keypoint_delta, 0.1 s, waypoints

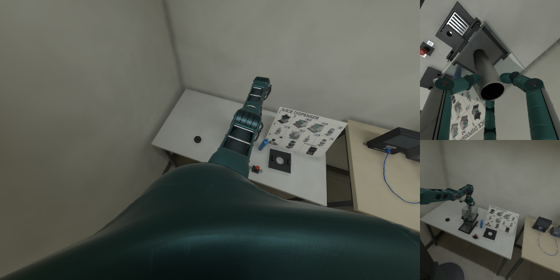R 228 671 506, 5 96 29, 10 -29 95, 44, tips 0 -29 152, 26 15 152, -27 16 152. Base. Camera 992, 0 88 47, 100 0 0

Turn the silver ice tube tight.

R479498514513496506573504446t500516494i480489491m523487490 B500500500
